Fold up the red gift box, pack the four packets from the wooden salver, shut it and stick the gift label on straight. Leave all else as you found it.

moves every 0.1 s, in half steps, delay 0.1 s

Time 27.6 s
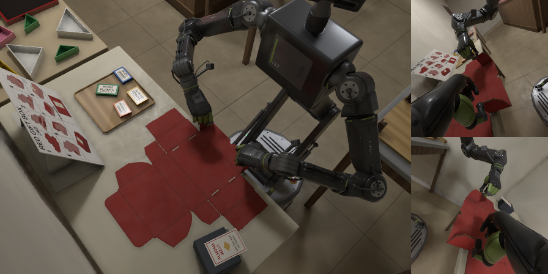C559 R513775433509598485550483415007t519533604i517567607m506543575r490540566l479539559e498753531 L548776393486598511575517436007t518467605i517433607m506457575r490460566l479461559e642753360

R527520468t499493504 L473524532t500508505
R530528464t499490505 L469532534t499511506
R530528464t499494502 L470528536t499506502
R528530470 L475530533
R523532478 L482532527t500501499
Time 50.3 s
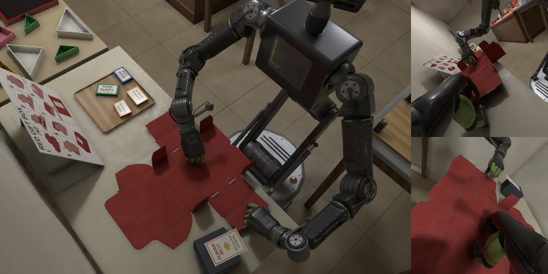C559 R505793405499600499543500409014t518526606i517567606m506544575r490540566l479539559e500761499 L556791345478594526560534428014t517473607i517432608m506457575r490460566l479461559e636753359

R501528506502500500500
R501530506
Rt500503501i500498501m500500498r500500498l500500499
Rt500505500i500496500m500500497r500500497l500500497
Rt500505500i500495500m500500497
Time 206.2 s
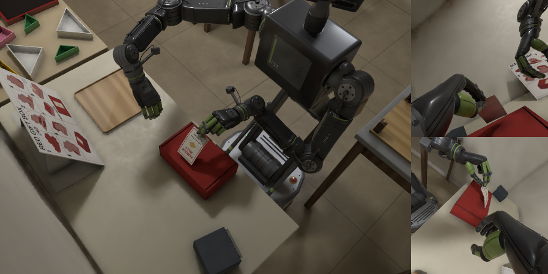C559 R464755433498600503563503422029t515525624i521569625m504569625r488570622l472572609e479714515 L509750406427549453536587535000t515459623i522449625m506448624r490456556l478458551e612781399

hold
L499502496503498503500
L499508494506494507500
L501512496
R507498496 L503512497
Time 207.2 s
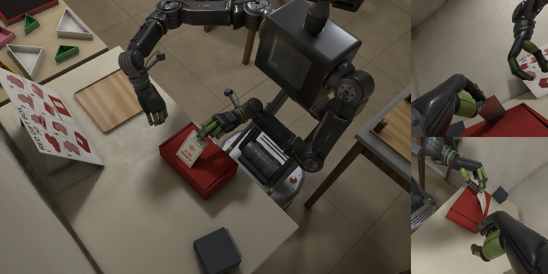C559 R473756423498600503563504422029t515525624i521569625m504569625r488570622l472572609e478715507 L509756406427548452532587538000t514459623i522449625m506448625r490456556l478458551e616782401

R564502426e502496444 L516526513
R562502427e505498439 L513528511
R563512431e508504440 L511530510
R558528436 L510528506
R552542444 L507528504
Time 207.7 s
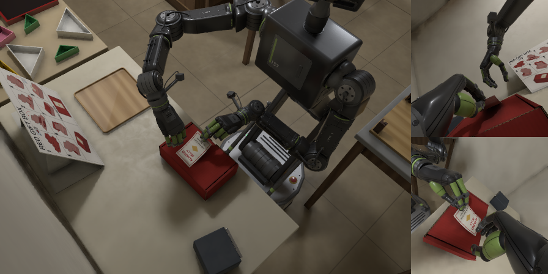C559 R489759403498600503563504422029t515525624i521569625m504569625r488570622l472572609e480716490 L512764409427548452532587538000t514459623i522449625m507448625r490456556l478458551e620783402

R543544456 L505514503
R532540471 L502504501
R517530487
R506522499
R500510502
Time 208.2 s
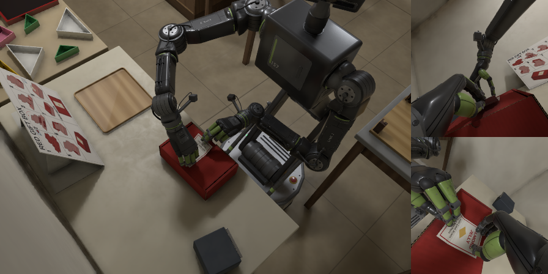C559 R497769394498600503563504422029t515525624i521569625m504569625r488570622l472572609e482721484 L513767410427548452532587538000t514459623i522449625m507448625r490456556l478458551e621783402

hold
hold
R500504502
R500514502i500501501
R500522502 Li499510496m499508496
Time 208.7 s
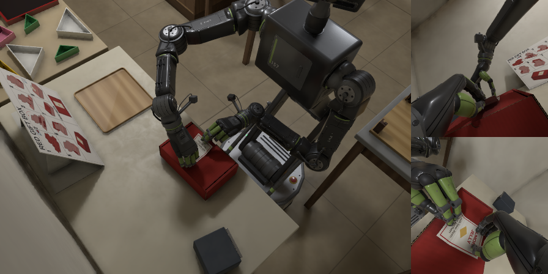C559 R497770394498600502563503422029t515525624i521568625m504569625r488570622l472572609e482721484 L513767410427548452532587538000t514459623i522449625m507448625r490456556l478458551e621783402

R501522504m501501501
R499522504i499504501m501503501
Li497508496
R498524507i499506502
Rm500504502
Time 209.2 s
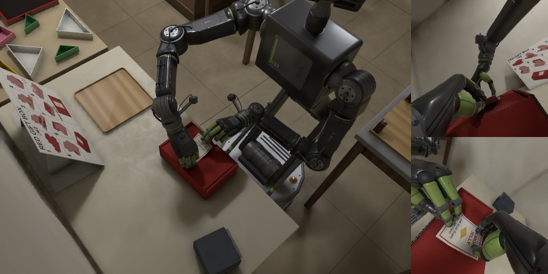C559 R497770394499600501563502422028t515524624i521566625m504567624r488570622l472572609e482722484 L513767410427548452532587538000t514459623i524449625m507448625r490456556l478458551e621783402

Ri500507502 Lt501484493i498510496
Rm500504502
Ri500508501
R499524504502500501500m499504502 Lt502483493i497508496
R497526505500500498500i500509501m499505502
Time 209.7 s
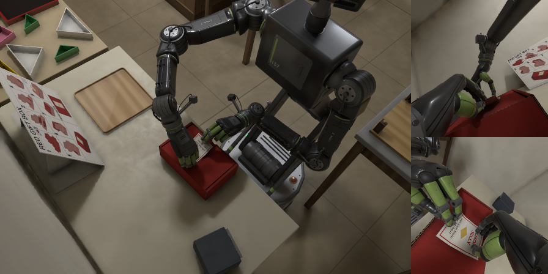C559 R497770394499600501563501422028t515525624i521567625m504568625r488570622l472572609e482722485 L513767410427548452532587538000t514459623i524450625m507448625r490456556l478458551e621783402

R497528505497500497500
Ri500507501
Li498510496
Rt499500500i500501500m500501501
Rt500504500i500497500m500499500
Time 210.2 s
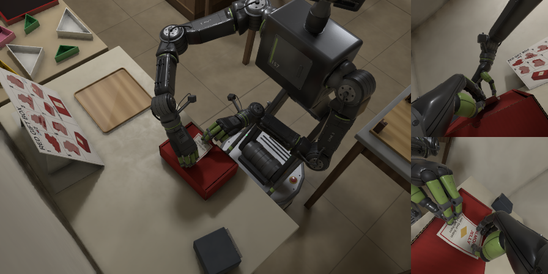C559 R497770394500600498563498422031t516525624i521573626m504570625r488570622l472572609e482723486 L513767410427548452532587538000t514459623i523449625m507448625r490456556l478458551e621783402

Rt500509498i500494499m500497499
Rt500511498i500493499 Li497508496
Lt501488496i498506498m499505498
Rt500510498 Lt500497499i500502499m500502499
Rt500508498 L502498501t500501500i501499500m500499500
Rt500505499 L502498501t500503500i501497500m500497500
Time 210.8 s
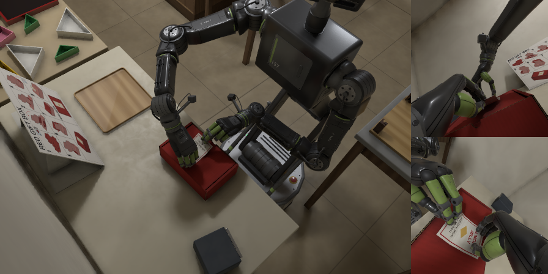C559 R497771394501600498563498422023t516530623i521569625m504567624r488570622l472572609e482723486 L513767410427548452532587538000t514460624i524449625m506448625r490456556l478458551e621783402

R500526506502500500500t499499500i500499500m500501500 L502498501t500505500i501493500m500493500
R498526509t499497501m500502501 L505496503t501509500i500491500m500491500r500500503l500500503
Rt499495502i500501501 Lt501509500r500502506l500501504
Ri500501501m500502501 L505496505t501507500r500503507l501503506
Rt499494502 L508496508i500498501r500501504l501502503
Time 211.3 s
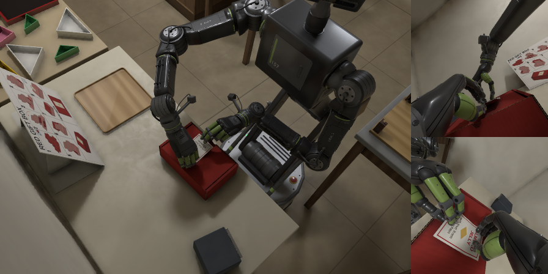C559 R497771394502600497563497422019t516533622i521568624m504566624r488570622l472572609e482724486 L514767410427548452532587538017t514470624i524440625m506438625r490458560l478458554e621783402

Rm500502501 L508496508t502502500r500500502l500500502
Rt499493502i500502501 L508496508r500500502l500500502
L509496510t502500500
L505498505t500496500r500500502
R498528507t499492502m500502501 L502500501r500501501l501500501
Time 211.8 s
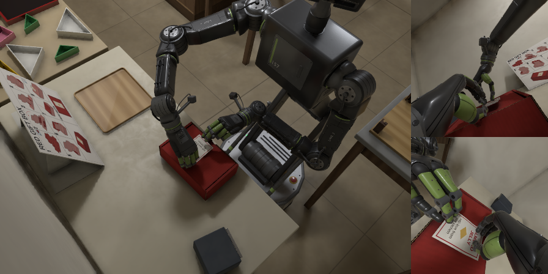C559 R497771394502600497563497422019t516533622i521568625m504567624r488570622l472572609e482724486 L515766412426548452532587538020t516473624i524438626m506438625r490459564l478460558e622783403

L502500501t499496500r500501501
L504500501r500501501
L502500501l500501501
L502500501
L503500503
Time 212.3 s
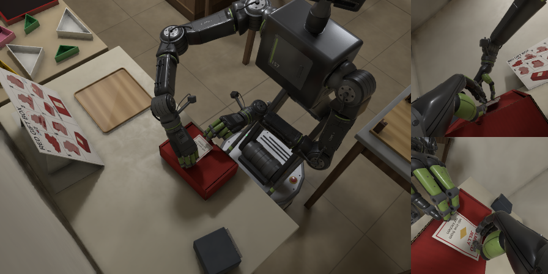C559 R497771394502600497563497422019t516533622i521568625m504567624r488570622l472572609e482724486 L516766413427548452532587538015t515468624i524438626m506438625r490460566l479461559e623783404

L503500503
hold
L500500500
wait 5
L497500497
hold
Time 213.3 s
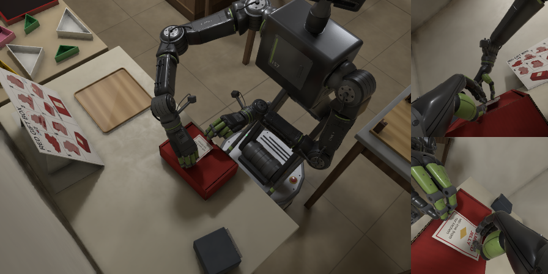C559 R497771394502600497563497422019t516533622i521568625m504567624r488570622l472572609e482724486 L517766413427548452532587538015t515468624i524438626m506438625r490460566l478461560e623783404

hold
hold
R498512509 L521494493498502499500
R501498514505498503500 L547492482495506497500
R514490523 L567492456493510496500
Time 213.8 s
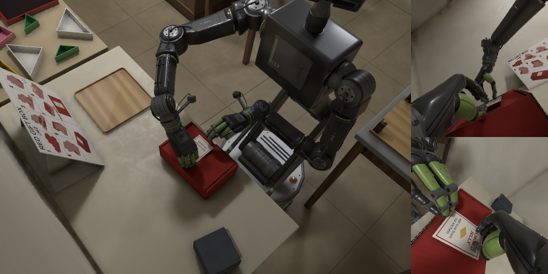C559 R497770396501600499563499423027t515527624i521570626m504569625r488570622l472572609e482723487 L523766410426548454535587535015t515468624i524438626m506438625r490460566l478461560e628783401

R528488530 L580492432490512494500
R533494531t500498500i500499500m500501500 L585490421490514494500
R529508526 L582488417490516494500
R516514515 L558488428493514498500e581414412
R505508505 L526492463
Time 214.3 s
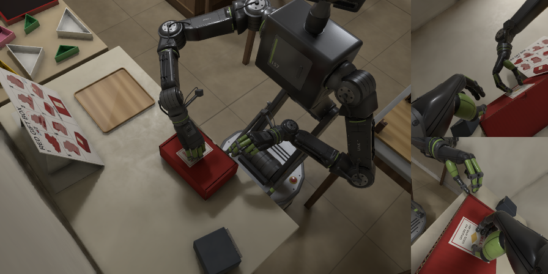C559 R503771401500600499563499423030t515524624i521569625m504569625r488570622l472572609e481724493 L541763391423548459542588523015t515468624i524438626m506438625r490460566l478461560e654765376

L504498491
R499498502500500500500i500501500 L499498502500500500500
hold
hold
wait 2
R503506503 L518492473498508499500
